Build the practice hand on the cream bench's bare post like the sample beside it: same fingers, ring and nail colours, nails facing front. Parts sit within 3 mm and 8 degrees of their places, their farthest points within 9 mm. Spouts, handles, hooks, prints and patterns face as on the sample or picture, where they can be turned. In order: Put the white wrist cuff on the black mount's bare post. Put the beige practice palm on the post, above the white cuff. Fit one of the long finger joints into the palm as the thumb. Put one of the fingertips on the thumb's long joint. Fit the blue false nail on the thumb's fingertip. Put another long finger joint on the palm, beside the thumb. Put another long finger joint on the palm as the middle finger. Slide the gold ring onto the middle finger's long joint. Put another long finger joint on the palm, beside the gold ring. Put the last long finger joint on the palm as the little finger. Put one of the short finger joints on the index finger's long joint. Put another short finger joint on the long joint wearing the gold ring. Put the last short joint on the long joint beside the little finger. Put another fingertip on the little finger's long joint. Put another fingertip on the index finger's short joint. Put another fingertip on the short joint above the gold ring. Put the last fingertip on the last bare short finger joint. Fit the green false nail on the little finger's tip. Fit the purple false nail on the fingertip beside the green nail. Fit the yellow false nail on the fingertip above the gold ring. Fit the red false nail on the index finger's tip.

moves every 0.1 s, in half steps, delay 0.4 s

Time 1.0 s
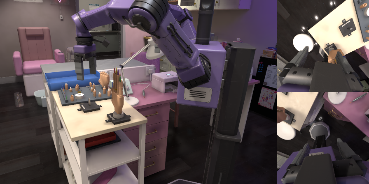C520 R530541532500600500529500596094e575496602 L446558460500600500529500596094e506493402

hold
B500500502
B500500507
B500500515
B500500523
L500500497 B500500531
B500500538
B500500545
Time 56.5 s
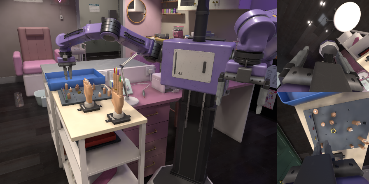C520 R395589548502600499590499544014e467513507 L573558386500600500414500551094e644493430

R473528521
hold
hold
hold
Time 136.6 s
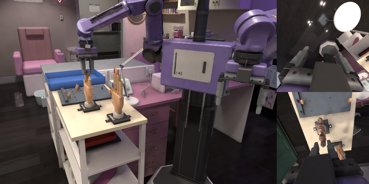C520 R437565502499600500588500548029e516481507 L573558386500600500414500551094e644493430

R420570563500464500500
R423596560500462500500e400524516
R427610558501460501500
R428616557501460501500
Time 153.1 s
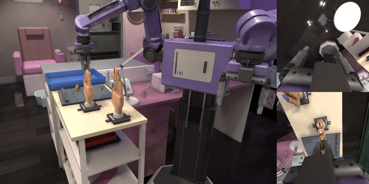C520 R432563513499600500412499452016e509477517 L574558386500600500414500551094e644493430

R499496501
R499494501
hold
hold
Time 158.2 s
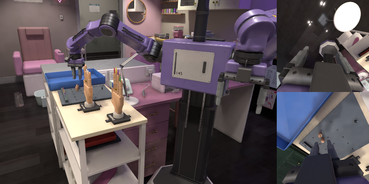C520 R403595569500600500599500483029e463508518 L573558386500600500414500551094e644493430

hold
hold
R503510500500498500500
R503522500500496500500
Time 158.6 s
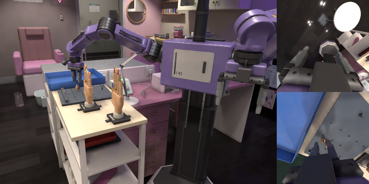C520 R402600572500600500593500464029e460512521 L573558386500600500414500551094e644493430

R503540500
R501550501
R500550500500498500500
R500538500
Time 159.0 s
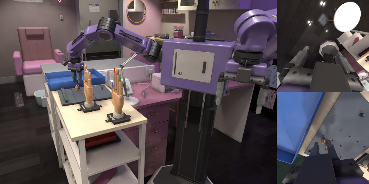C520 R402601572500600500593500464029e460512521 L573558386500600500414500551094e644493430

R500524500
R500510500500500500471
hold
hold
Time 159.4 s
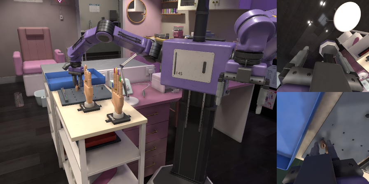C520 R402608572500600500594500465029e459515522 L573558386500600500414500551094e644493430

hold
R500498500
R500490500500498500500
R500478500500494500500e507492493
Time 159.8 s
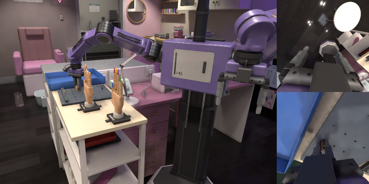C520 R402610572500600500594500465016e458517522 L573558386500600500414500551094e644493430

R500452500500480500500e512480492
R500428500500460500500e518468492
R501406499500436500500
R503394500500418500500
R501386501500404500500
R501384501500398500500e532444509
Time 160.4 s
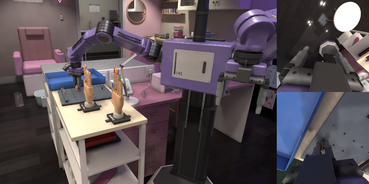C520 R402607572500600500595500469016e459515522 L572558386500600500414500551094e644493430

R500384500500396500500e532448512
R500384500500396500500e532450515
R500386500500396500500e532450521
R500384500500394500500e534452525
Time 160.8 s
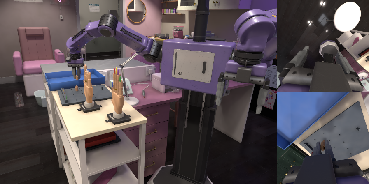C520 R402592572500600500600500508016e463507522 L573558386500600500414500551094e643493430

R504388498501394499500e534454528
R505394494501394499500e537456525
R514412475500396500500e540458509
R523436456500396500500
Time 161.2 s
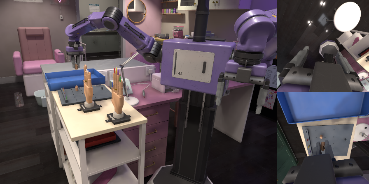C520 R402573572499600500580501560016e468499524 L573558386500600500414500551094e643493430

R534460431500396500500
R543480412501394499500
R550492402501394499500e568468456
R552498396500394497500e570472455
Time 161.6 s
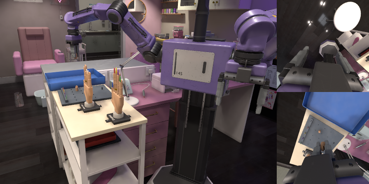C520 R403557571500600500533500594016e474491527 L573558386500600500414500551094e643493430

R552500396499394499500e571476459
R552500396499394499500
R553500398499394499500
R553500398500394500500
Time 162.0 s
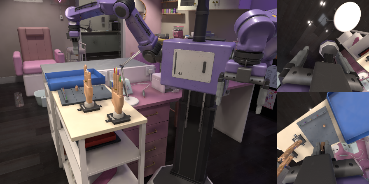C520 R409552559500600500477500597016e484485522 L573558386500600500414500551094e643493430

R553500398500396500500e571482483
R552500396500396500500e567486485
R552500396499396499500e563488489
R552500396500394497500
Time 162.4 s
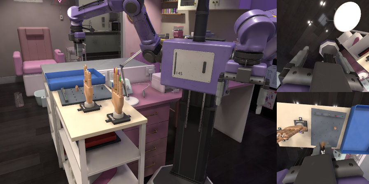C520 R417552542500600500427500569016e495482516 L573558386500600500414500551094e643493430

R551500401499398499500
R547504408500404500500
R540510425500422500500
R528518445500444500500e521500497
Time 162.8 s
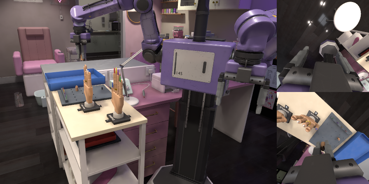C520 R425552526500600500402500518016e507479514 L573558386500600500414500551094e643493430

R515520468499466499500e508502494
R506520484499484499500
hold
hold
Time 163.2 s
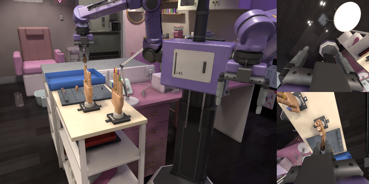C520 R433552511500600501406500466016e514477514 L573558386500600500414500551094e643493430

hold
hold
R500508503
R500518506
